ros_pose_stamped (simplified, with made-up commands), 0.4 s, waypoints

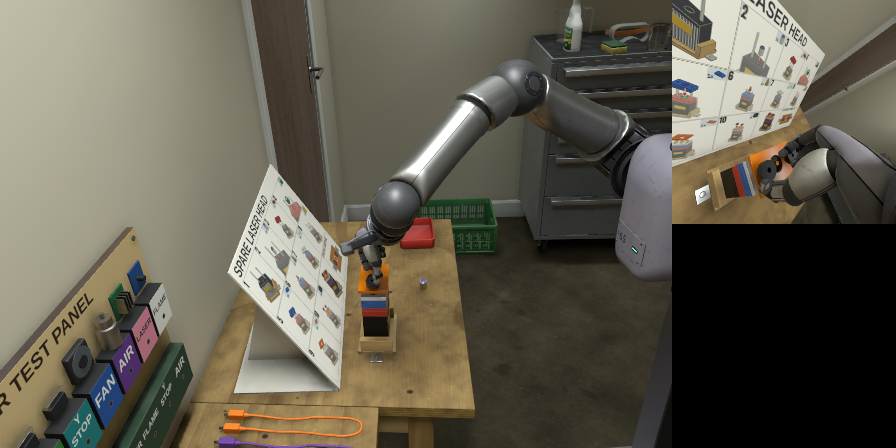R 559 -33 175, 0 0 -100, 31 -95 0, 22, tips 13 15 105, 13 63 106, 5 37 62, -9 34 55. Base. Camera 586 770 734, 3 -87 -49, -100 2 -10
pose: {position: {x: 0.5587, y: -0.0334, z: 0.1749}, orientation: {x: -0.988, y: -0.157, z: 0.002, w: 0.002}}
gripper: {position: 0.0220}
thumb: {thumb_x: 0.0128, thumb_y: 0.0152, thumb_z: 0.1048}
index: {index_x: 0.0128, index_y: 0.0630, index_z: 0.1056}
middle: {middle_x: 0.0052, middle_y: 0.0366, middle_z: 0.0620}
ring: {ring_x: -0.0087, ring_y: 0.0338, ring_z: 0.0555}
base: {forward: 0.0000, left: 0.0000, turn_left: 0.000}

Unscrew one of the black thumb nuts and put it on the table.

pose: {position: {x: 0.5585, y: -0.0331, z: 0.1548}, orientation: {x: -0.990, y: -0.140, z: 0.002, w: 0.002}}
gripper: {position: 0.0219}
thumb: {thumb_x: 0.0131, thumb_y: 0.0154, thumb_z: 0.1050}
index: {index_x: 0.0128, index_y: 0.0632, index_z: 0.1056}
middle: {middle_x: 0.0059, middle_y: 0.0366, middle_z: 0.0622}
ring: {ring_x: -0.0087, ring_y: 0.0331, ring_z: 0.0554}
